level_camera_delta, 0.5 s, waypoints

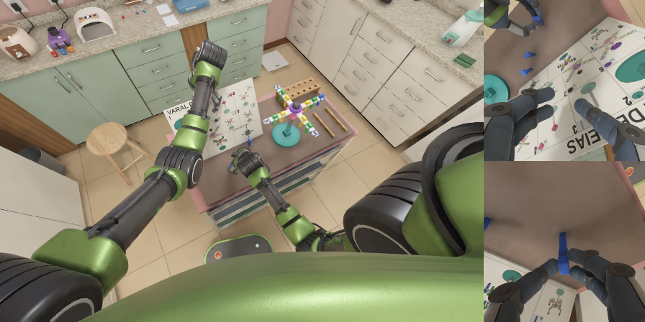R -44 854 391, -40 91 10, -22 1 -98, 9, tips 0 -14 147, 12 12 148, -12 13 147. L -129 636 556, 13 99 -4, -95 13 28, 23, tips 0 20 146, 12 -20 147, -12 -19 146. Base. Camera 935, 0 90 44, 100 0 0

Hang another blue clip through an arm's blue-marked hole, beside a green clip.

R500482500499500500491t500510496i500493496m500494497 L500500501500499499499t500501500i500501500m500500500 B500500500
